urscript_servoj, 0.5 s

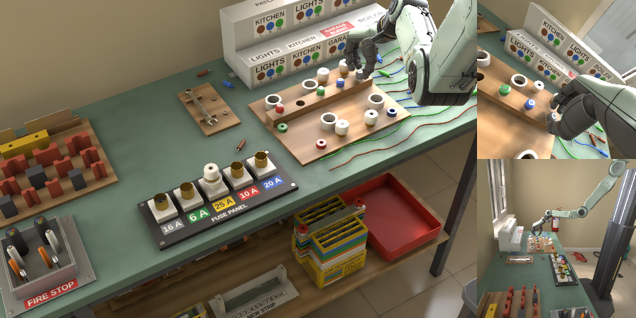R joints 32 24 61 22 -53 -38, 654 -273 70, 0 0 -100, 100 -5 0, 27, tips 19 33 148, 30 79 150, 8 79 150, -14 48 80. Torso joints 832. Base. Camera -283 536 975, 64 -29 -71, -47 -88 -6
servoj([0.5660, 0.4136, 1.0601, 0.3771, -0.9303, -0.6584])
rq_move(195)
set_thumb([0.019, 0.033, 0.148])
set_index([0.030, 0.079, 0.150])
set_middle([0.008, 0.079, 0.150])
set_ring([-0.014, 0.048, 0.080])
set_torso([0.832])
set_base([0.000, 0.000, 0.0000])

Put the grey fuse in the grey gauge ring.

servoj([0.5663, 0.4232, 1.0057, 0.3911, -0.8874, -0.6810])
rq_move(194)
set_thumb([0.019, 0.032, 0.148])
set_ring([-0.013, 0.048, 0.080])
